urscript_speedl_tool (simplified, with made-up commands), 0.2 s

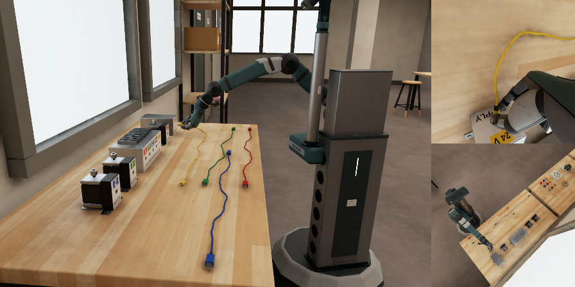R -153 390 1596, -75 43 50, -7 71 -71, 2, tips 16 35 124, 16 59 125, 7 45 64. Base. Camera 439, 0 29 96, 100 -1 0

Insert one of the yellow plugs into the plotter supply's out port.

speedl(in_tool([-0.002, 0.001, 0.003, 0.01, -0.02, 0.00]), a=5)
rq_move(255)
set_thumb([0.000, 0.000, 0.000])
set_index([0.000, 0.000, 0.000])
set_middle([0.000, 0.000, 0.000])
set_base([0.000, 0.000, 0.00])
